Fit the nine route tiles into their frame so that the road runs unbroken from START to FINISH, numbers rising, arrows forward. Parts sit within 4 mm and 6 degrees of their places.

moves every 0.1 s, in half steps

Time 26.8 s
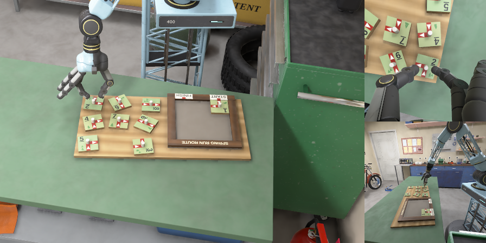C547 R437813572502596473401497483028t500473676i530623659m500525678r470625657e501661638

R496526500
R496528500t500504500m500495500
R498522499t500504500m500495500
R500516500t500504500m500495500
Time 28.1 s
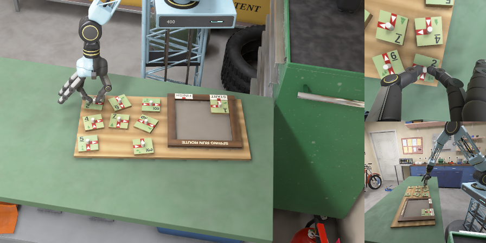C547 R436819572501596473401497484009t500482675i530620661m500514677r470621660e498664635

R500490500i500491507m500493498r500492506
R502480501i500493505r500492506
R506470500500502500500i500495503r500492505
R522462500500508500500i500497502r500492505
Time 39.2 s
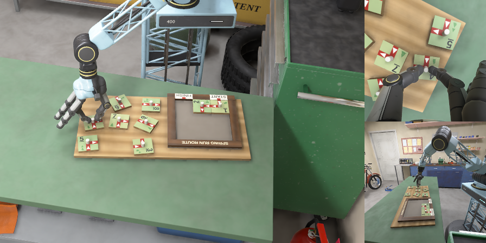C547 R439819548505598480407497462010t500484676i530625657m500517679r470623658e525691606

R499496497t500503498i500492507m500488496r500492506
R501492498t500505498i500491507r500491507
R502480501i500492507m500491497r500493505
R506470502500502500500t500504499i500493506m500494498e514490508
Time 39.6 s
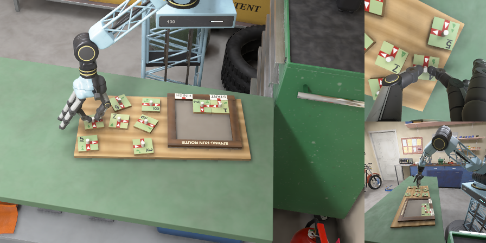C547 R439818547505598480407497462008t500483676i530617664m500515678r470611668e525690607

R521460502500510500500t500503499i500494504m500496499r500503498
R542460502502518501500i500498501r500507495
R571466506502530501500i500503498r500509494e549450549
R594478509501540498500m500494498e558444559
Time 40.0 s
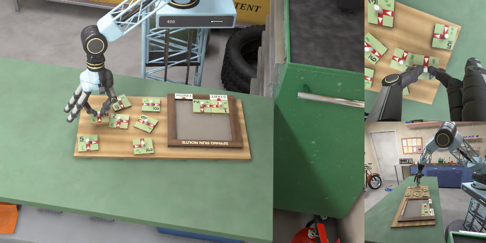C547 R447809548502598480403497475009t500483676i530608670m500515678r470611668e534684612

R605488509501544498500t500504498i500507495m500493497r500503497e581464551
R609496509500546500500t500505498i500502498m500492497r500499500e603488539
R609500509502546501500i500499501m500491497r500496503e609502535
R606500510502546501500t500506498i500498501r500492505e608510536
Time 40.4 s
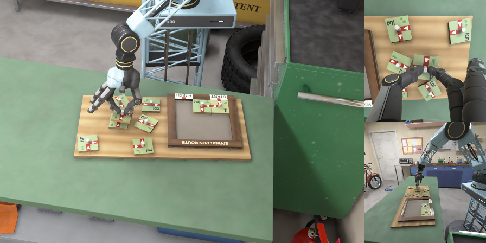C547 R469808550495598480400497507008t500483676i530610669m500515678r470613667e553679622

R605500509501544498500i500499500r500492505e608518538
R607502508501546498500
R609500509500546500500i500502499r500494503
R609500509502548501500r500494503
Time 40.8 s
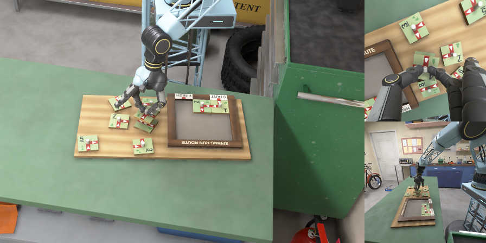C547 R491807551489598482408497540008t500484676i530604673m500515678r470604672e575683630

R615502509502550501500i500504497r500493503e616550548
R620502509500552500500r500494503e617560551
R624502508500554500500r500495502e611564555
R624500508501554498500e598566556
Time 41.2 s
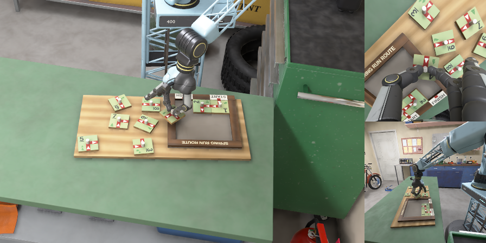C547 R516807553483598487429497570008t500484676i530603674m500515678r470597675e599694641

R624502508501556498500e589568557
R627500507500556500500e579568555
R626500509500556500500e570564551
R622500508501554498500e558560543
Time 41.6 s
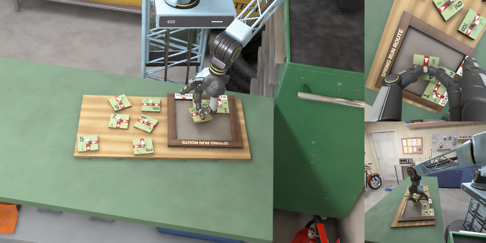C547 R539807555479598493458497591008t500484676i530602674m500515678r470595676e617709653

R604502506501546498500
R576504504501534498500
R543508501501520498500
R517516501
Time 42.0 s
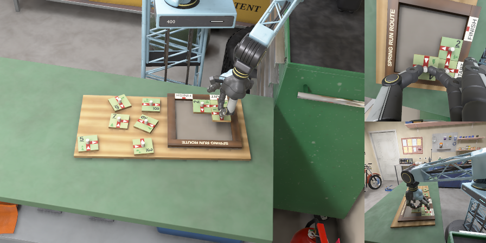C547 R559808556478598499487498599008t500484676i530602674m500515678r470595676e624717659

R503522499501502498500
R498520499t500504499i500507495m500494498r500502499
R498516499t500502499i500510493m500496498r500507497
R500510500i500512492r500510495
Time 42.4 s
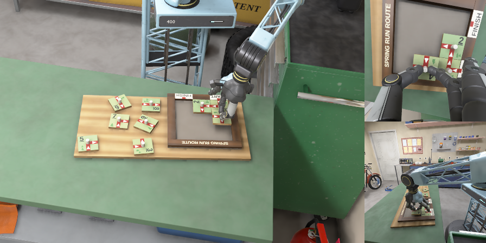C547 R560812556479598500488497599009t500483676i530603674m500515678r470597675e624718658

R500504500t500503499i500512492r500511495
Ri500510493r500508495
hold
Ri500504496r500503498
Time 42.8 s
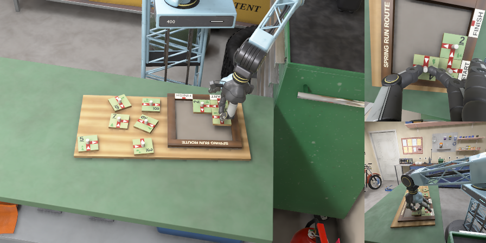C547 R560813556479598500488497599009t500483676i530612667m500515678r470607670e624718657

hold
hold
R499502502
R498504504500498500500
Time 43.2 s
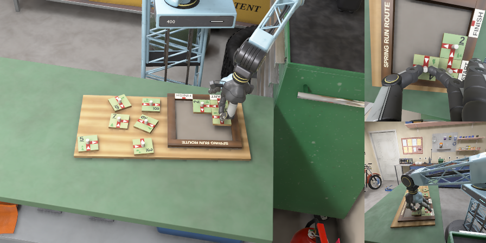C547 R560813556479598500488497599009t500483676i530610669m500515678r470610668e624718658

R498506504
R498506504500498500500
R497508501
R497510501
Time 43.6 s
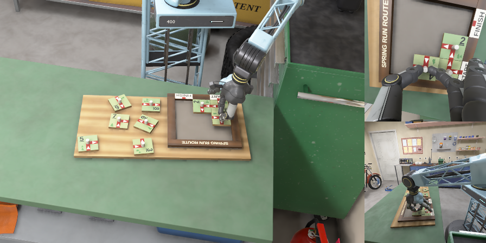C547 R559814557479598500487497599009t500483676i530610669m500515678r470610668e624718658

R500512500e505514498
R500510500
R501508503
R500506504
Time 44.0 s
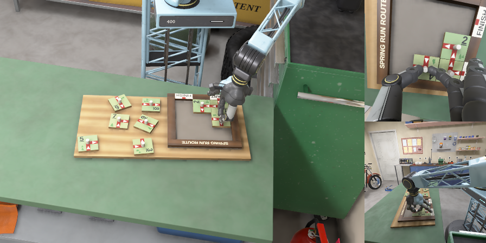C547 R559817557479598500487497599009t500483676i530610669m500515678r470610668e625720657

R502504505
R503504503
hold
hold
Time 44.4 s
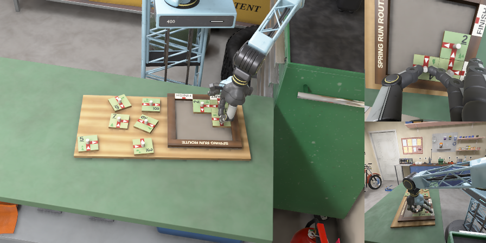C547 R560817558479598500487498599009t500483676i530610669m500516678r470610668e625720658

hold
R500500500t500502499i500503498m500497499
R500498500t500499500i500501500m500499500
R500496500m500501500
R500492500t500499500m500501500
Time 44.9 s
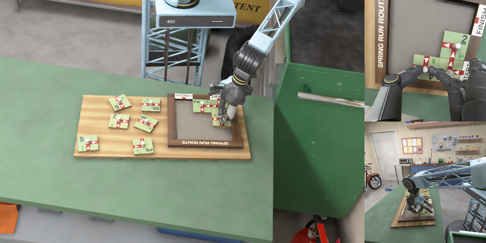C547 R560817558479598500487498599011t500482676i530610668m500516678r470610668e625720658

R500484500t500499500i500499501m500501500
R496478498500498500500t500498500i500500501m500502500
R489476495500490500500t500495500i500501500m500505500r500501499
R478478491500478500500t500492500i500507495m500508500r500508495
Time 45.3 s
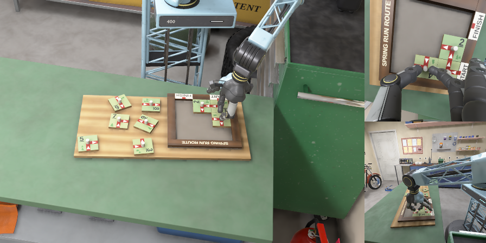C547 R559813557479598499482497598017t500479676i530610669m500520678r470610668e624718659

R462484482499460502500i500511491r500511492
R447492476499446502500t500495500i500509493r500511492e473464482
R441498471499438502500t500497500i500508493e465456475
R436500471497434501500i500505495r500505496e456448471
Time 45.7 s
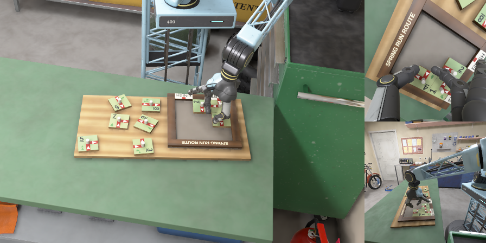C547 R548811552480598491446497584028t500473676i530621660m500525678r470620661e618710655

R436498471497434501500i500504496r500505496
R436500471497436501500
R437498469497436503500
R439498470497436501500r500502498
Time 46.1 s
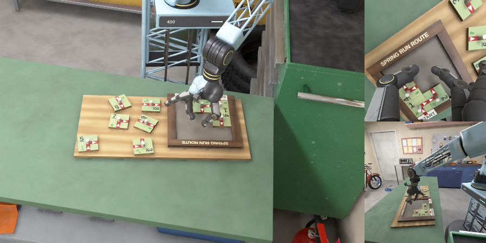C547 R535811545486597481414497550029t500473676i530624657m500525678r470623659e605697647

R438498472497436501500e416440457
R436498471497436501500e413446455
R437498469497436501500e407452453
R437498469496436498500e401456452
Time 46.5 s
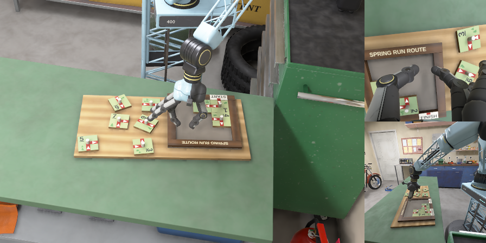C547 R522811539495597476400497506029t500473676i530624657m500525678r470623659e587686637

R437498469496436498500
R437498469498436499500
R435498469498434499500
R432498465498432499500e400494448
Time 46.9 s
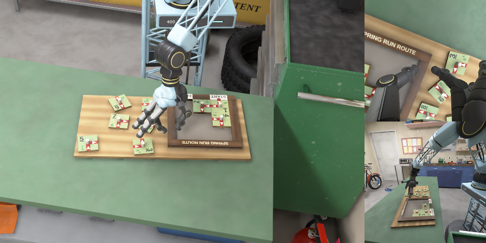C547 R509811533508597476408497460029t500473676i530624657m500525678r470623659e566680627

R430498465498430499500e405504447
R432498465498430499500e407514446
R432498465499430497500e409520447
R431498467499434497500e415526449
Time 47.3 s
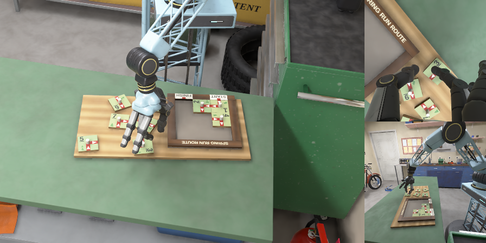C547 R495811526519597483439498421029t500473676i530624657m500525678r470623659e547683616

R438500468499440497500e421530456
R454502476498454499500e440526467
R469504485498468499500e462520478
R486506492498484499500
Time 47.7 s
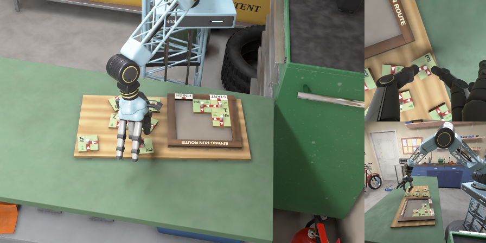C547 R486811522525596489466498406029t500473676i530624657m500525678r470623659e534688609

R496510498
hold
R500502500500500500500
hold
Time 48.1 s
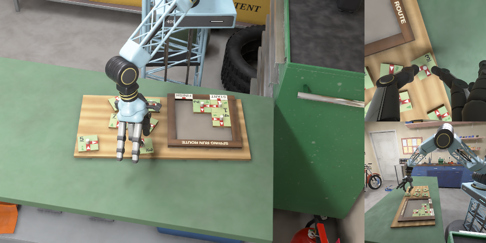C547 R486812521525596489467498406029t500473676i530624657m500525678r470623659e533689608

hold
hold
hold
hold
R499508502t500502500m500497500r500502498
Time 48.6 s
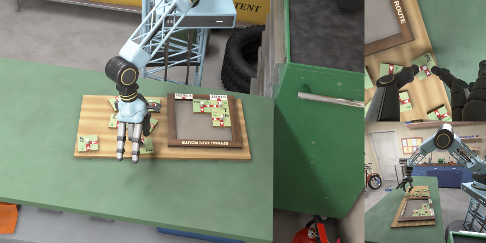C547 R486813521525596489467498406029t500473676i530624657m500525678r470623659e533689608

R501516503t500505500m500494500
R501526503499502502500
R499528502t500505500m500494500
R499524502t500505500m500494500
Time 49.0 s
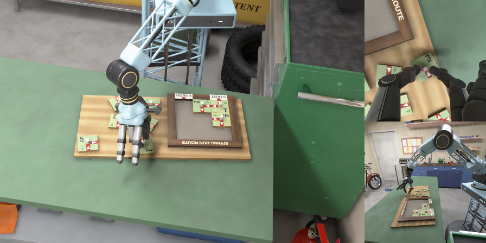C547 R486817522524596489466497406019t500477676i530624657m500519678r470622660e533691607

R500516500t500505500m500494500
Rt500505500m500494500
R502502501t500505500m500494499
Rt500502500m500499499
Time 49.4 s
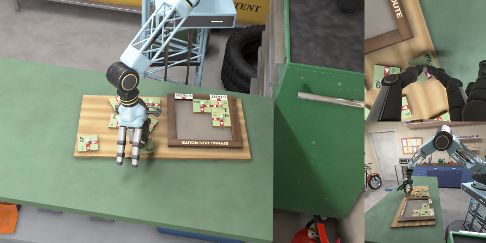C547 R486819522524596489466497406010t500482676i530624657m500515679r470622660e533691606

Rt500502499i500499501m500494497r500502498
Rt500505498i500495505m500489496r500498501
R500500500i500493506m500488496r500494505
Rt500505498i500492506m500489496r500492506
R500498500i500492506r500494505
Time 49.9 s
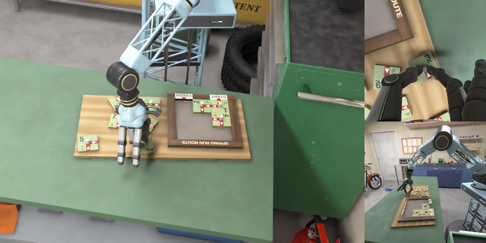C547 R486819522524596489466497406008t500482676i530618663m500514678r470614666e533691606

R500496500i500492506r500495503
R500490500i500492505r500498501
R502480501t500504498i500492505m500493497
R504470502498502499500t500502499i500494504m500495498r500499501
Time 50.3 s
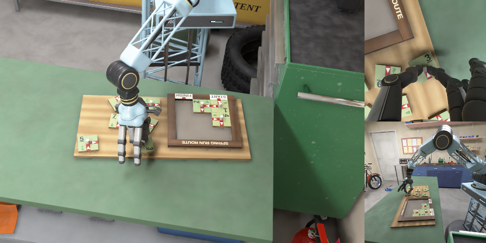C547 R486817522524596489466497406008t500482676i530608669m500514678r470609669e533690607

R513462510500510500500i500498502r500500499e519476521
R525458519500522500500t500503499i500501500r500502498e536466532
R548464531500540500500i500502498r500504497e558458548
R565476542500556500500t500504499i500502498m500494498r500500499e573452559
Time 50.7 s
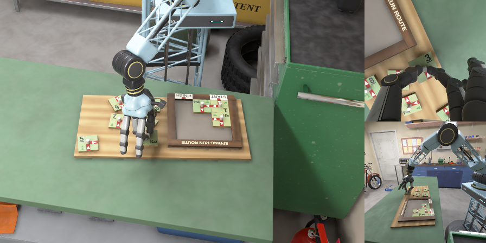C547 R491809525522596484452497413009t500481676i530607670m500514678r470610668e540683614

R574488550500566500500i500501499r500497502e571448569
R578496552500568500500t500505498i500497501m500492497r500494503e548438576
R574500550502566501500t500506498i500494504m500491497r500493504e529440577
R571500547502562501500i500492505r500492505e522448572
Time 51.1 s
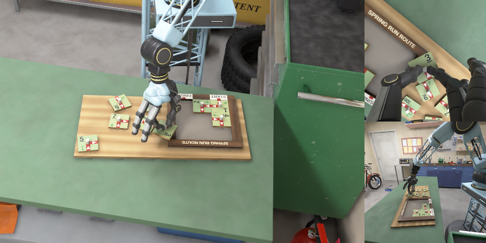C547 R507808535512596475417497445008t500482676i530605671m500513678r470605671e550671629

R569500542500558500500i500493504r500493504e525460565
R566500540500554500500i500494503m500491496r500493504e531468556
R562500539500552500500e536478550
R558500537500550500500i500496502r500496502e542486545
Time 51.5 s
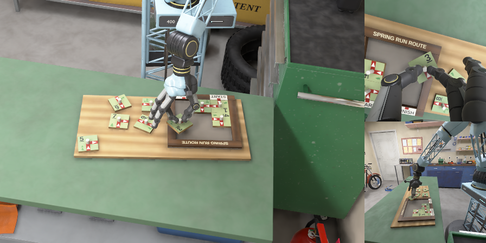C547 R520808543502596472402496482008t500482676i530598675m500513678r470597675e556664641

R557500535501550498500e547492543
R555500534503548499500e553498539
R553502535502548501500e557504539
R555502534500548500500e559506540
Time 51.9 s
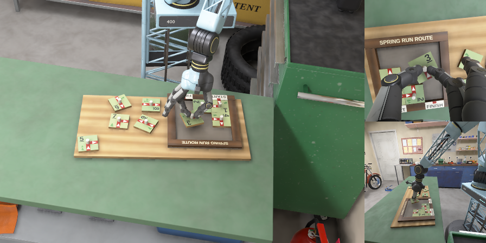C547 R531808550492596473401497517008t500482676i530596676m500513678r470595676e567663650

R553500533500546500500e558510537
R543504527500540500500e549512529
R533508520502530501500e542514519
R517512511502518501500
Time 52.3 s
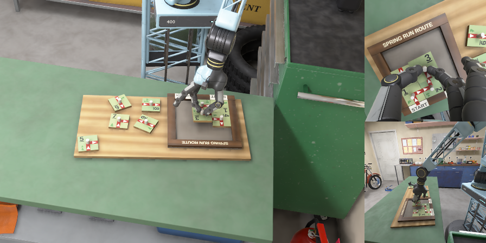C547 R541808556485596476410497544008t500482676i530596676m500513678r470595676e577665656

R507518505
R500522500t500505498m500493497
R498520499t500503499i500504498m500496499r500504498
R500514500i500508496r500508496
